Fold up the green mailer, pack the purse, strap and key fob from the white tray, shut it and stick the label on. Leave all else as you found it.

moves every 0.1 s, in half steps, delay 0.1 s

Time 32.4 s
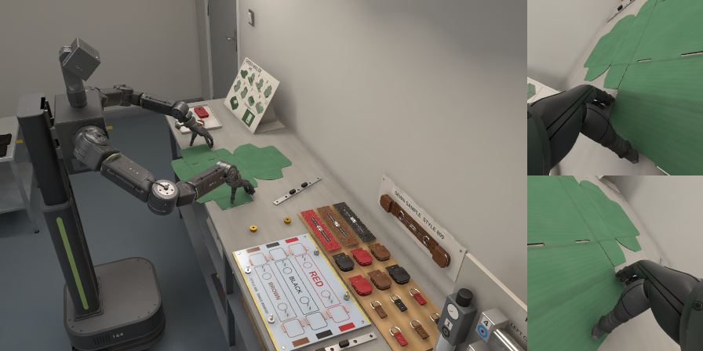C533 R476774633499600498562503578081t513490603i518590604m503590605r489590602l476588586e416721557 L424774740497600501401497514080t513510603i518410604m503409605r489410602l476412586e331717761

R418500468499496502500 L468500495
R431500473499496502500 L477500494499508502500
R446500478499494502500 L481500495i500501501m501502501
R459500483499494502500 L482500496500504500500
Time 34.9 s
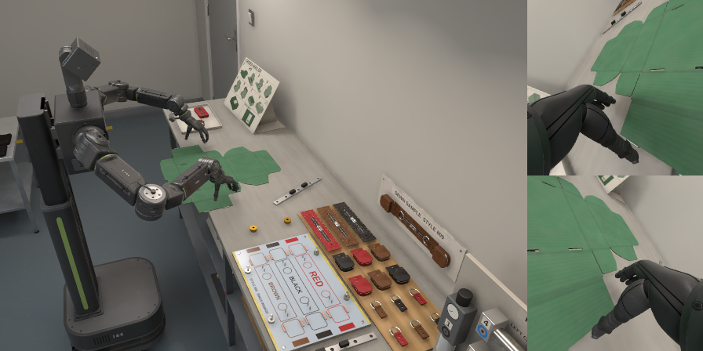C533 R462766627498600498561503579081t513490603i518588605m503589605r489590602l476588586e410716545 L420766740497600501402497522080t513511603i517415605m503410605r489410602l476412586e326713763

R520498499 L520498499 B491504500
R525498501 L526498499 B488504500
R530498500 L530498500 B487505500
R530498500 L530498500 B488504500
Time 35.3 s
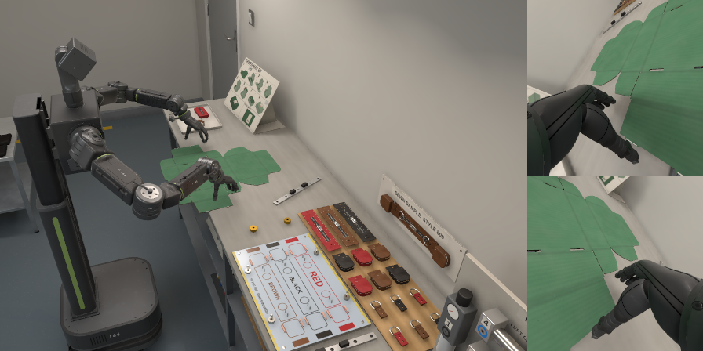C533 R461766627498600498561503579081t513490603i518588605m503589605r489590602l476588586e407717546 L419766740497600501402497522080t513511603i517415605m503410605r489410602l476412586e325714762

R528498500 L528500500 B490504500
R523500500 L523500500 B493503500
R515500499 B496502500
hold
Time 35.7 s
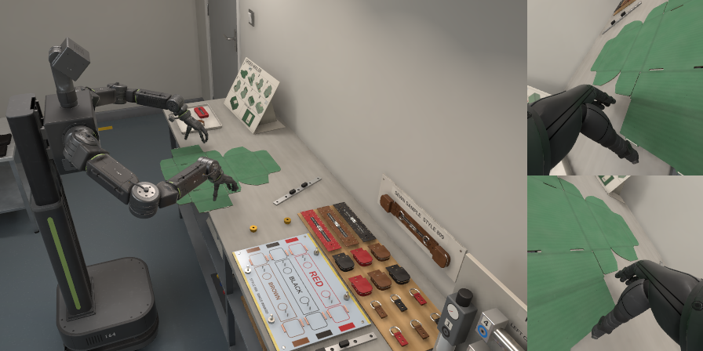C533 R461766627498600498561503579081t513490603i518588605m503589605r489590602l476588586e404717549 L419766740497600501402497522080t513511603i517415605m503410605r489410602l476412586e325715761

hold
hold
hold
L498498499
hold
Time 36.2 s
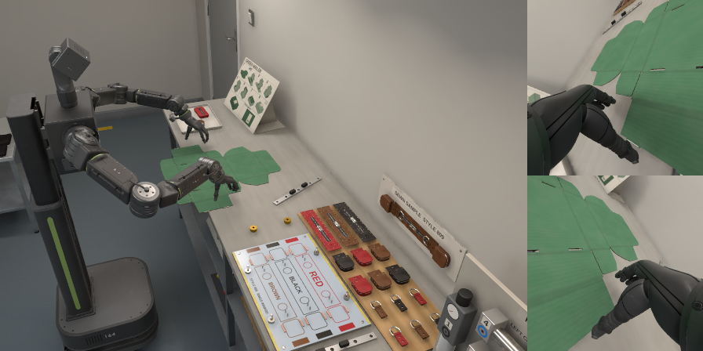C533 R462766627498600498561503579081t513490603i518588605m503589605r489590602l476588586e404717549 L420766740497600501402497522080t513511603i517415605m503410605r489410602l476412586e326715761

hold
Rt504502501i500503499m500501500
Rt528520501i501507497m500507499r500503499
Rt548546491i503520489m500521494r499510496l498503498
Rt546568474i504526482m500529489r497520490l495508494
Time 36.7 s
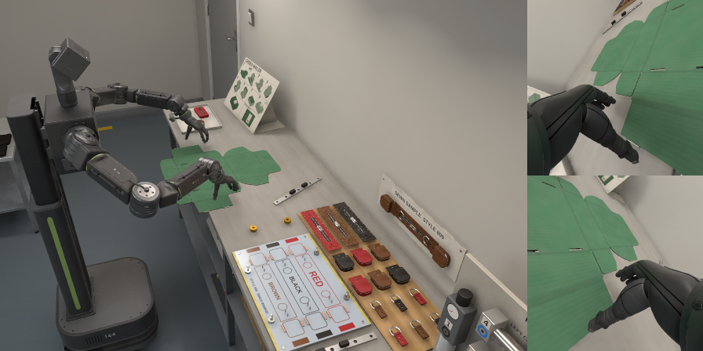C533 R462766627498600498561503579081t528498605i518592603m503593605r489591602l476588586e404717549 L420766740497600501402497522080t513511603i517415605m503410605r489410602l476412586e326715761

Rt515576461i504525481m501529484r497523486l492514488
Rt490558467m501516489r497516489l492513487
Ri501507493m500509492r498513489
Rt488511494i501501499m500502498r499507494l497503496
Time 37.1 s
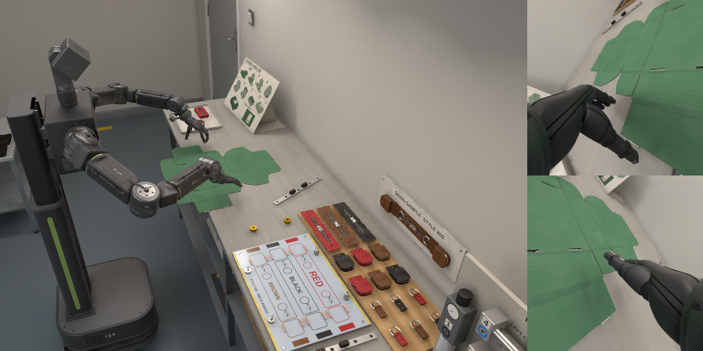C533 R462766627498600498561503579030t558579567i522617586m504624590r486615588l469600575e404717549 L420766740497600501402497522080t513511603i517415605m503410605r489410602l476412586e326715761

Rt494499504i501496503m500480513r500496503l499500500
Rt493491511i502488510m500432513r502455518l501482511
Rt487486514i502481513m501411480r505418498l509446508
Rt481485511m501432452r506423464l514432481
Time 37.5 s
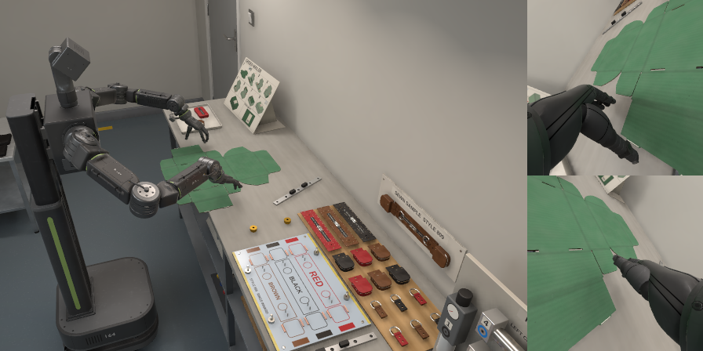C533 R462766627498600498561503579005t546580572i523610591m504583606r487595599l468591582e404717549 L420766740497600501402497522080t513511603i517415605m503410605r489410602l476412586e326715761

Rt484489506i501489506m501471453r502454451l511450460
Ri500493504r500489466l507482463
Rt497498500i500494503m500500493r501499489
Rt499498500r500500495l501501495
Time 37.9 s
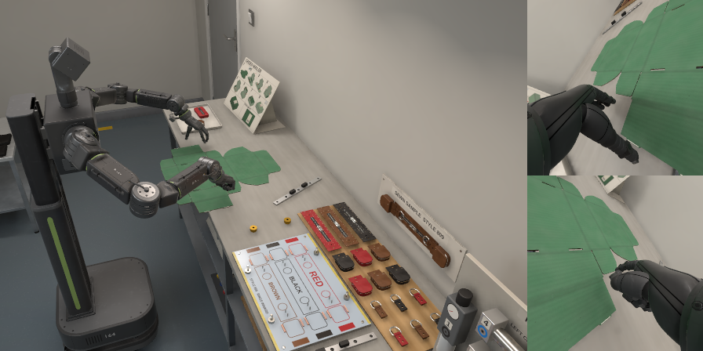C533 R462766627498600498561503579000t528567580i525595601m505534555r492531554l481531549e404717549 L420766740497600501402497522080t513511603i517415605m503410605r489410602l476412586e326715761

R503498499504496501500r500501496 L500500477
R509498499512490502500r500501497 L505502436
R514496497518484504500l500500499 L510504397501498498500
R518496496521480506500 L515506373499498497500
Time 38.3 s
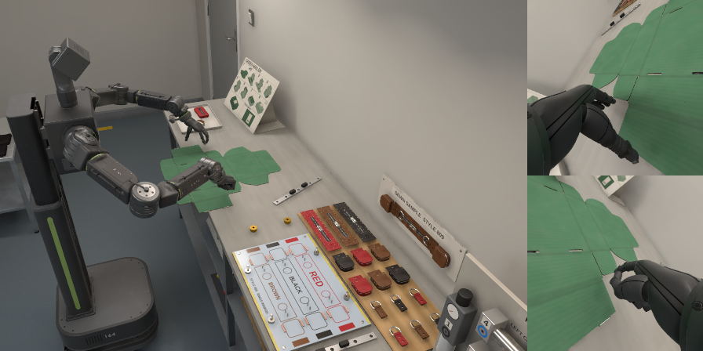C533 R462766627497600501558501581000t528565580i524592602m505534554r492532550l482531546e404717549 L420766735497600501402497522080t513511603i517415605m503410605r489410602l476412586e326716760

R521496495524478505500 L515506367
R523496496526478505500 L514506364
R523496496526478505500 L514506364499500497500
R520496497524478505500 L514504364499498497500e567532452
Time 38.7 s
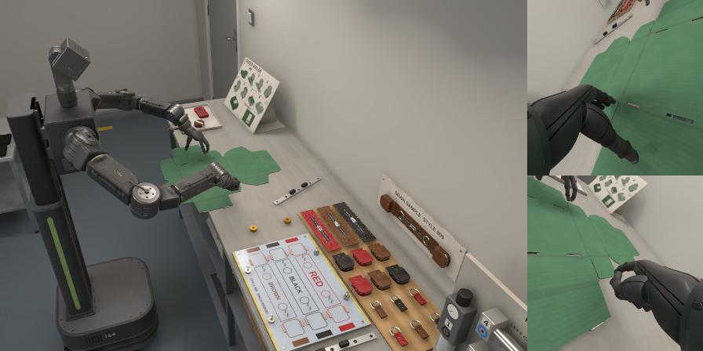C533 R466765627493599513548492587000t528565580i525592602m505534554r492532550l481531546e404719550 L423767713498600501402498521080t513511603i517415605m503410605r489410602l476412586e334721756

R520496497524478505500t500500499 L514504364e569530447
R520496497524478505500 L513504366499498497500
R522496499523478506500 L514508371
R522496499523478506500 L511512383499500497500
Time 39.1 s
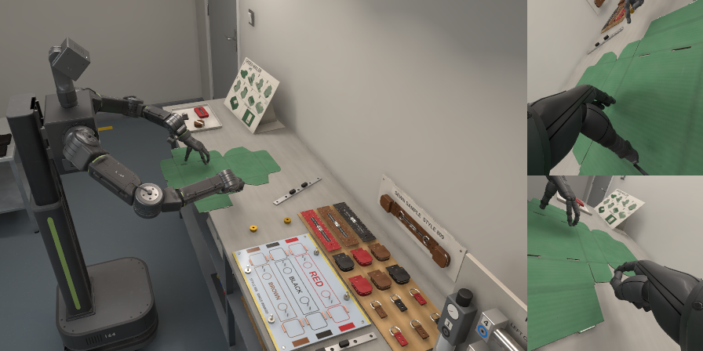C533 R470765627487596525537481591000t528565579i525592602m505534554r492532550l481531546e405722555 L426768691499600500402499520080t513511603i517415605m503410605r489410602l476412586e345726748

R516506502521480506500 L508522409499500497500
R509526505518486502500 L504534444
R504534508510490502500 L498536476503500492500
L495526492507500481500
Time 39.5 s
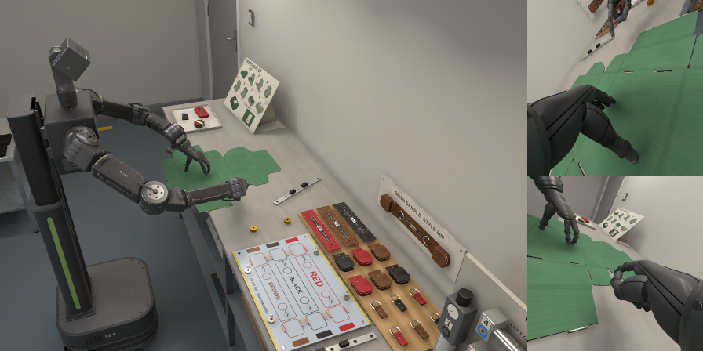C533 R472767627481592535528471592000t528565579i525592602m505534554r492532550l481531546e408725563 L428772677500600500402500520080t513511603i517415605m503410605r489410602l476412586e353731738

L491512497510500472500
R497502501500500500500 L490502498511500464500
L490500498514500462500i501495498e475520506
R497500501 L489500500514500462500
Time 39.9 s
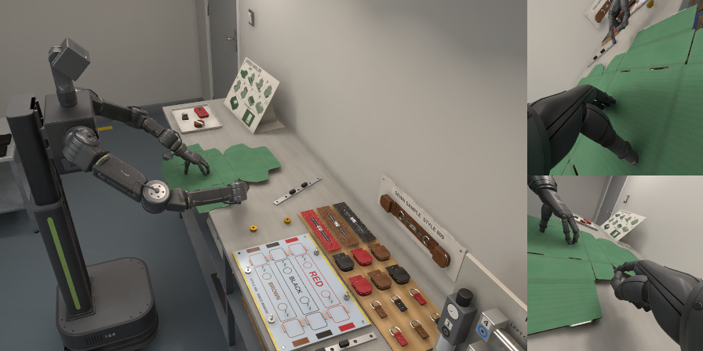C533 R473769628480591535527470592000t528565579i524592602m505534554r492532550l481531546e409726566 L427774676515599506403514520080t512511603i517415605m503410605r489410602l476412586e350735737

L489500500514500462500i501494498m501500501
L489500500512500462500
R495498507 L490500498510500467500t502498501i500497499
R493500514 L494502500508500477500i499500500
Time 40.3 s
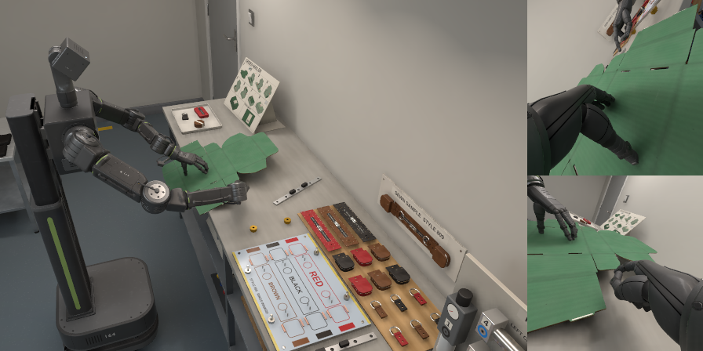C533 R472770628480591536527470592000t528565579i524592602m505534554r492532550l481531546e409726566 L426773676535593513408531521080t512512603i518410604m504410606r489410602l476412586e346739738

R489502524
R487504529 Lm500501500
R484494526 L499504504499500502500
R481478516499500497500 L500504504495500507500
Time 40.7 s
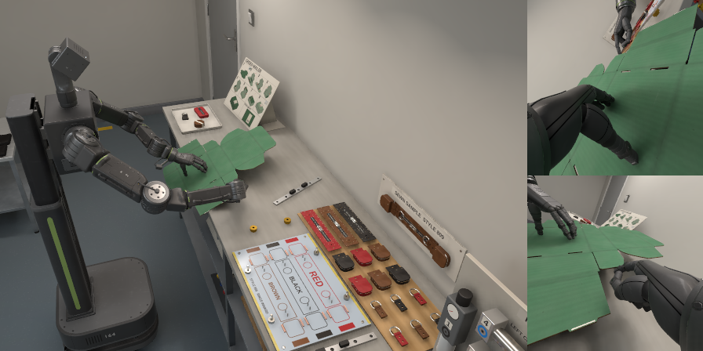C533 R471770631480591535527470592000t528565579i524592602m505534554r492532550l481531546e408727566 L426773676541590516410537522080t512511603i517410604m504410606r489410602l476412586e344741737

R481464510497498497500 L502504505493500514500
R481460512496496494500 L505504504492502521500t503497501m500500499
R485464524493492489500i501501499 L507506505490500526500
R491474535488490485500 L508508507488500532500t503496501
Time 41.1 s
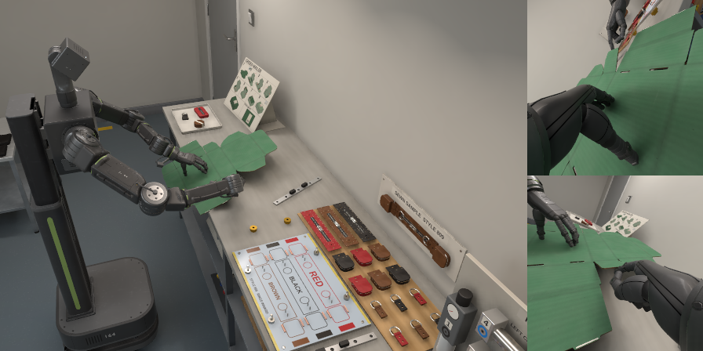C533 R469765633482592534526471592000t528565579i524591602m505534554r492532550l481531546e408726563 L426773676533594512407530521080t512512603i517410604m503410605r489410602l476412586e345740738

R495486547486486480500i501502499e518482521 L508508507486500538500
R498496557486486475500i501501500 L508510507485500539500t503495502
R498504563484486473500 L506510507484500537500m500501501e530472498
R495506566483488472500i501501500 L505510504486500531500
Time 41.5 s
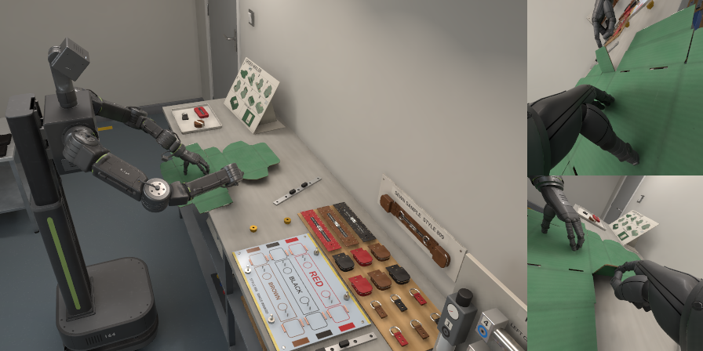C533 R468763640490596526516476596000t528565579i524592602m505534554r492532550l481531546e410724565 L427774676513599506403512520080t513512603i517410604m504410604r489410602l476412586e349736738

R487506570483492477500 L503508503489500524500t502494502
R481508568484496486500i501502499 Lm500501501
R476514566486500493500
R477522557488502498500
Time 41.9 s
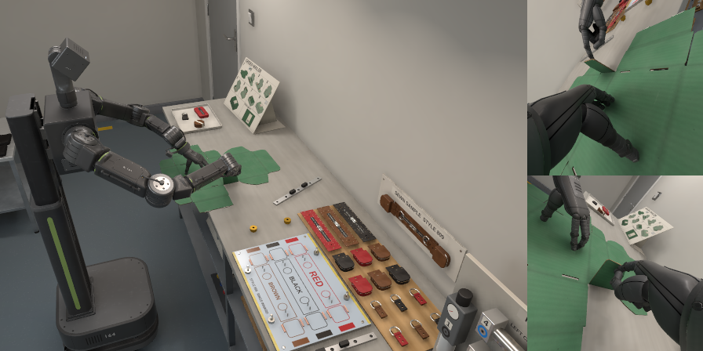C533 R467765651501599516509484598000t528565579i525592602m505534554r492532550l481531546e412723571 L427774677502600500402501520080t514509604i517410604m503410604r489410602l476412586e353732737

R478532549489506500500 Lm500501502
R478540541491508501500
R483536528494508500500 Lt500498500
R489524517 Lt500499500
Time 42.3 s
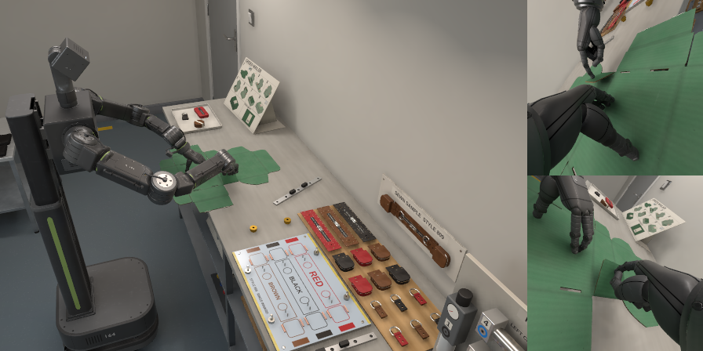C533 R463770659501600510512490599000t528565579i525593602m505534554r492532550l481531546e413724576 L428774676502600500402502520080t514508604i517410604m503410605r489410602l476412586e353732737

R498498495500506500500
R507466469504508500500 Lt499500500
R513448443509514499500 Lt499501500
R513448424510520497500i500499501e487476420
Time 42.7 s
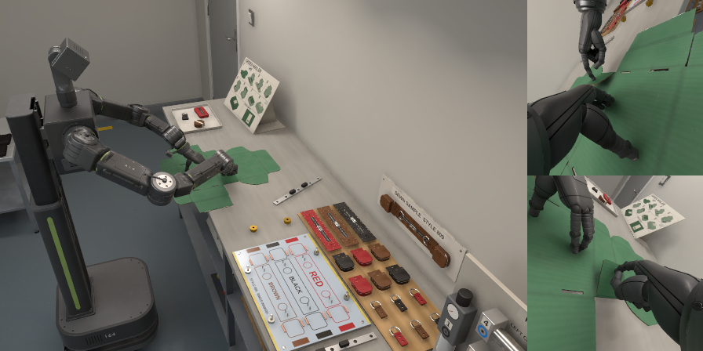C533 R463769658502599510516490598000t528565579i525594601m505534554r492532550l481531546e412724576 L428774677502600500402502520080t514509604i517410604m503411606r489410602l476412586e353732737

R498460414510524497500 Lt499501499
R472474413510528497500
R460486430507524498500i499499500
R467494456504516500500
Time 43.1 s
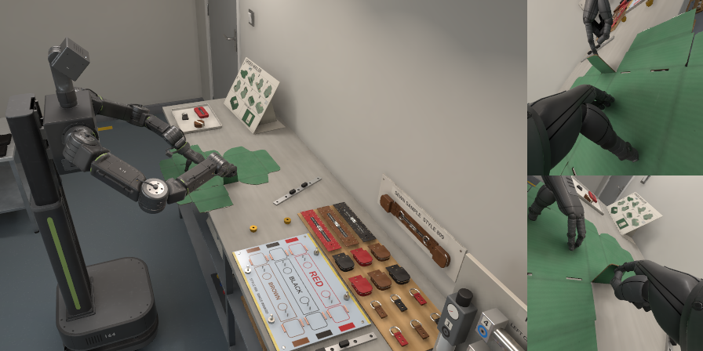C533 R462763644506599515529484594000t528565579i525593602m505534554r492532550l481531546e409721561 L428774676502600500402502520080t513509603i517410604m503411606r489410602l476412586e353732737

Lt499501500m501499500
hold
Lt500501500
hold
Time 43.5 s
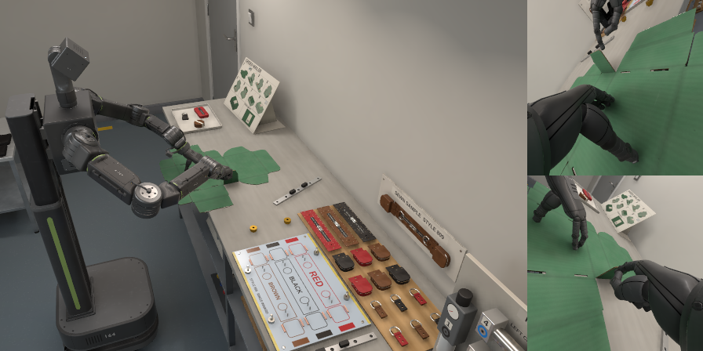C533 R459762640507598516534482592000t528565579i524592602m505534554r492532550l481531546e405720553 L428774677502600500402502520080t513511603i517410604m504411605r489410602l476412586e353732737

hold
hold
hold
Lm500499501
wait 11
Lm501498501
hold
hold
R452506497508508496500 L499490504500504504500
R406514495515514495500 L502474505500510506500
R367518491520520492500 L506472507502522505500m500498500
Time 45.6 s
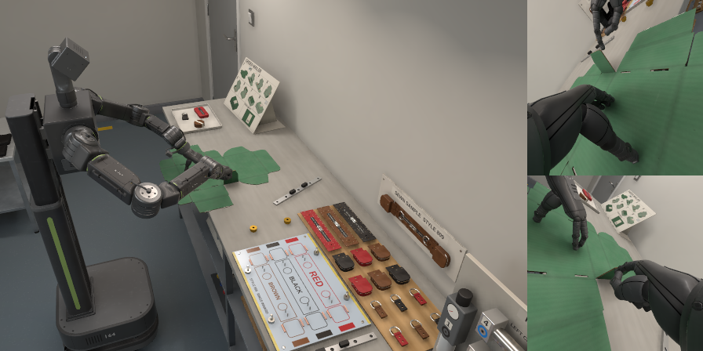C533 R458763640507598517535482592000t528565579i524592602m505534554r492532550l481531546e404720552 L428774677502600500402502520080t513511603i517410604m504410606r489410602l476412586e353732738

R349518493522520491500 L510476508502534505500m499501499
R345524505528518487500 L511488510501542503500
R347532520533514485500 L515494512501546503500
R352538531537512482500 L517498513499548502500
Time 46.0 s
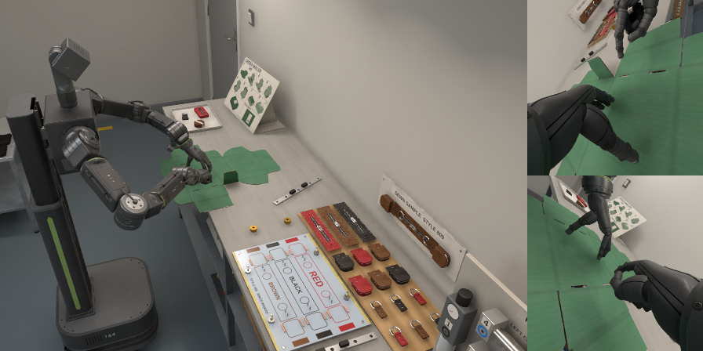C533 R437766639515595527544469585000t528565579i524592602m505534554r492532550l481531546e393723539 L429771678499600501406499535080t513511603i517410604m503410605r489410602l476412586e354728739

R354542531537512482500 L517498513501548503500
R356542519532510482500 L517498513501548503500
R361540506527508484500 L515500512502546501500
R369538496519506488500 L512508509500538500500
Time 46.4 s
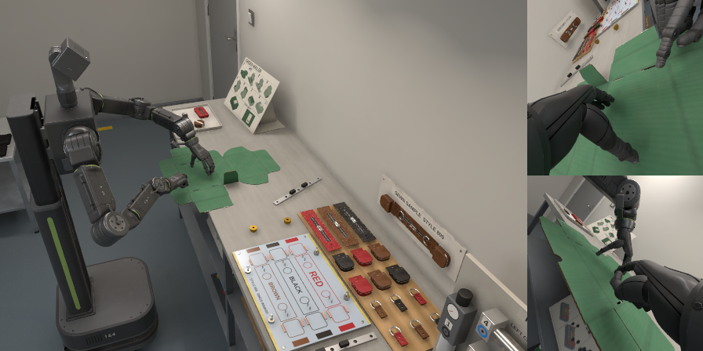C533 R413772645526586544544449574000t528565579i524592602m505534554r492532550l481531546e372739536 L432770680498600502419497559080t513511603i517410604m503410605r489410602l476412586e356724740

R379540492514504490500 L509516505500528500500
R405552491506502496500 L505528504
R434566493497500501500 L501534503500508500500
R469574497492500505500 L499528502
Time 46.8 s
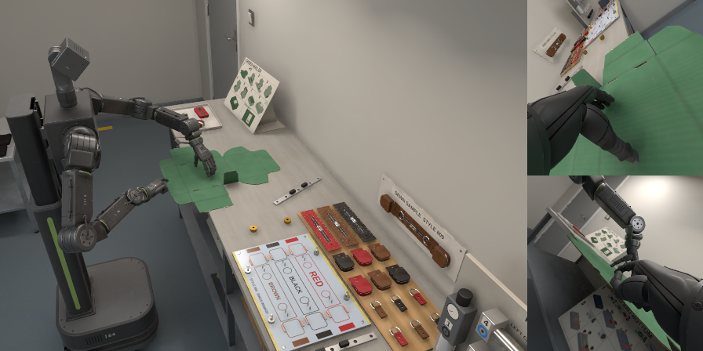C533 R394779644532580551543440567000t528565579i524592602m505534554r492532550l481531546e345748537 L434773681498600503431497573080t513511603i517410604m503410605r489410602l476412586e358724738

R495572502489500507500
R517554506490500505500
R528534510492500505500 Lm500500502
R532512512
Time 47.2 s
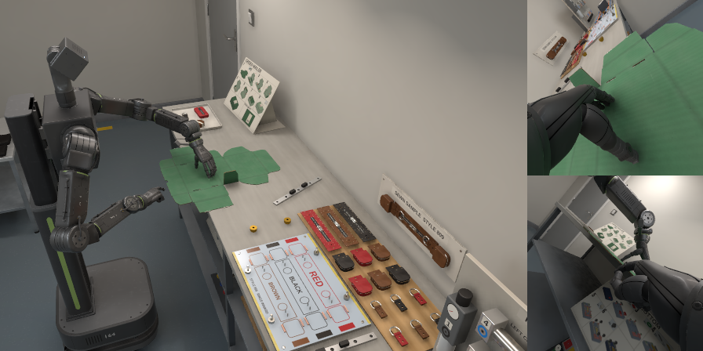C533 R390790644530583547544444570000t528565579i524592602m505534554r492532550l481531546e341750540 L434774681500600501432499574080t513511603i517410604m503410604r489410602l476412586e358725738

R532496512497500503500
R524480509
R517468506 Lm500500502
R508456503 Lm500500503
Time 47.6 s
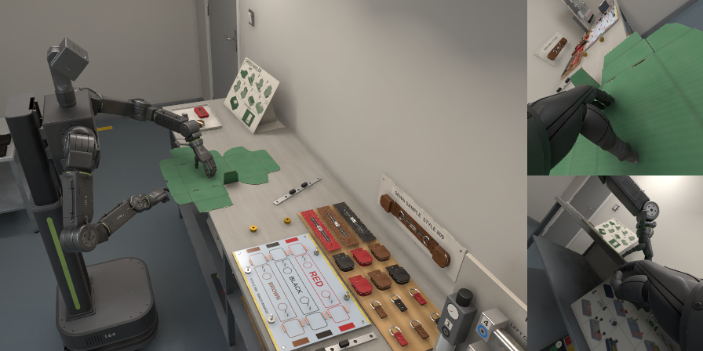C533 R395791646529584545545446571000t528565579i524592602m505534554r492532550l481531546e348751541 L434774681501600500432500574080t513511603i517410604m504410604r489410602l476412586e357726738

R506446502503500499500
R509440503
R516438508505502498500i500503499
R524438511506502496500i500504498
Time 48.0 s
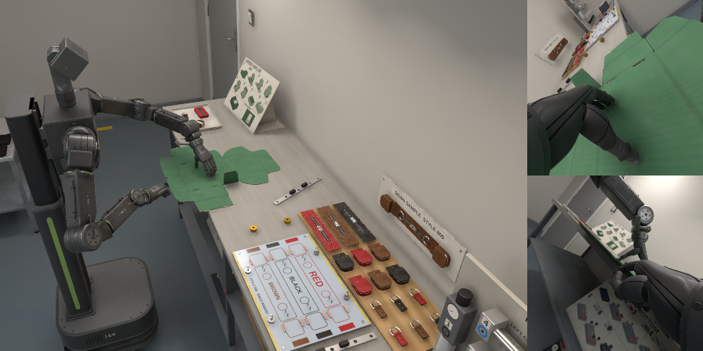C533 R396783647529584546545446571000t528565579i524589603m505534554r492532550l481531546e352749539 L434774681501600500432501574080t513511603i517410604m504410605r489410602l476412586e357726738

R531442514506504496500i500506498 Lm499500502
R540446519505504498500
R544454520503504499500i500507498
R535468515i500507497 Lt500499500
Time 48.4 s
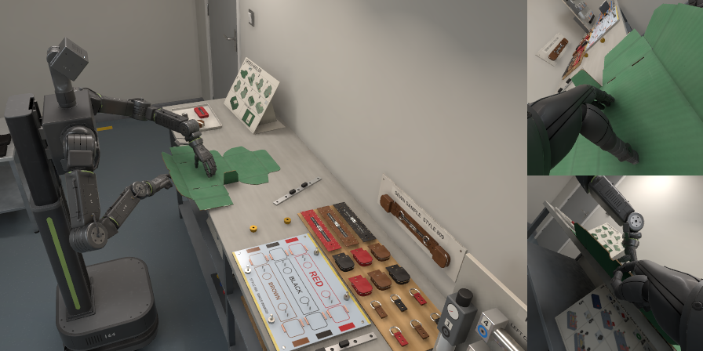C533 R400774649532582547545443569000t528565579i524589603m505534554r492532550l481531546e357749540 L434773681501600500432501574080t513511603i517410604m504411605r489410602l476412586e357725738

Ri499507497
R511492504502502501500i499508497
Ri499509497 Lt500498500m499499502
Ri498510496 Lt501498501
